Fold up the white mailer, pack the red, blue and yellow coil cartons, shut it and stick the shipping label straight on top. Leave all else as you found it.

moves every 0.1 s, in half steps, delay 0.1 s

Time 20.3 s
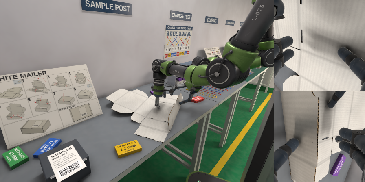C521 R565586454433572518430431518085t500444645i512547647m488547647e675524454 L538595459520587545463549421084t500543646i512442647m488442647e577527375

R542422516500482502500t500495500 L501524494t500555484
R483408540501476506500t500506502 L500512480500500498500t500551482i500497500m500497500
R429412558502470511500t500507502 L498492467498500498500
R384434573501472516500t500504501m500501500 L498474453496500499500t500543482
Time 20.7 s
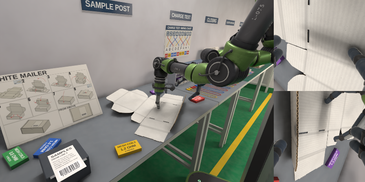C521 R568573458429570510431428510100t500439645i512557647m488557647e680522448 L538592459519588543462548421121t500570644i512433646m488433646e577527375

R359456583500474520500t500502500 L499460447494498501500
R350472587500476524500 L497456437491498505500t500500501
R350480591499478526500 L498468418484500507500t500478512
R350482591499478526500 L497486402480500509500t500474513
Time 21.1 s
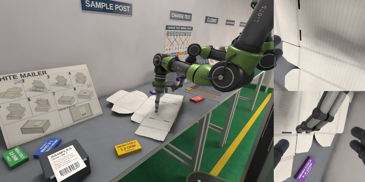C521 R543567471421561498439421501098t500441646i512557647m488557647e658529445 L537587448517591539462542418126t500589636i512433647m488433647e580529368

R350484589499478526500 L496498396480500509500t500480509
R346484589499478526500 L493504391478500510500t500490504
R347484587497480526500 L491506391478500510500
R349484587497480526500 L491506389476500510500
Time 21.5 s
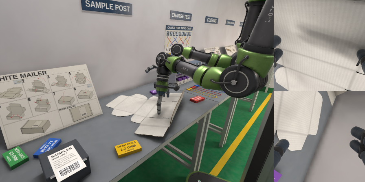C521 R522564484414550489450413496098t500441645i512557647m488557647e641531451 L537587434513595529460532414120t500570645i512433647m488433647e584530362

R353488584497480526500 L491508389476500510500
R362500579499480526500 L491508389476500510500
R370516568497484526500 L493510391476500512500
R387542555495486526500 L493518399476500512500
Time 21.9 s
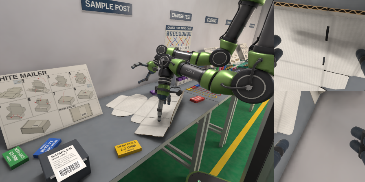C521 R498563497410537478464407492098t500441645i512557647m488557647e619528463 L535588415508598517459519411120t500569645i512433647m488433647e589531354

R403566542496490524500 L495530412476500512500
R433584525497494520500 L496544440478500510500
R457592511498498512500 L500554467482500509500
R480594498 L500552488487500506500
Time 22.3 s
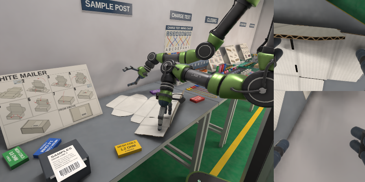C521 R482572505407524471477403492098t500441645i512557647m488557647e602520474 L533593402502600504458505409119t500569645i512433647m488433647e594531349

R493592493 L501544496
R499568492 L502534498498500502500
L502530498
L502520498
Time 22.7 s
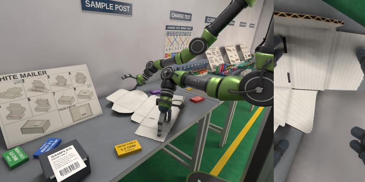C521 R480586504407522471479403493098t500441645i512557647m488557647e593514480 L533600401500600500458500409120t500569645i512433647m488432647e593531350

hold
Lt500499500
hold
hold
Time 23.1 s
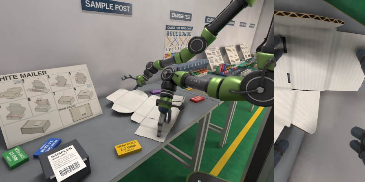C521 R480586504407523471478403493098t500441646i512557647m488557647e591512480 L533601401500600501458501409120t500569645i512432646m488432646e593531350

hold
R490494488501500492500 Lt500498501
R476490477504500487500
R465484465505494483500
R466480462504490487500
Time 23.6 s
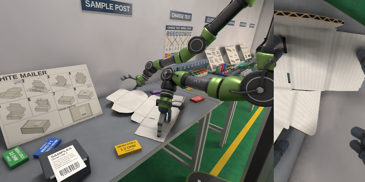C521 R479586503408526471476403492098t500441646i512557647m488557647e591512480 L533601401500600501458501409120t500570645i512432646m488432646e593531349

R476468461501488496500 Lt500497501
R492456466497488506500 Li500501501
R515426472494480513500
R539398476493468515500 Lm500501501
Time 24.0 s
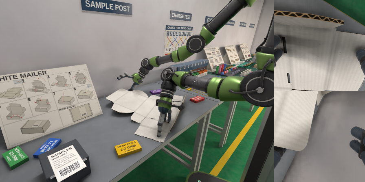C521 R475581496411529465473404489098t500441645i512557647m488557647e590513477 L533601401500600501458501409120t500569645i512432646m488432646e593531350

R557376474496460509500
R571366464500458500500
R583368456505464493500
R592376449508470489500 Lt500497502
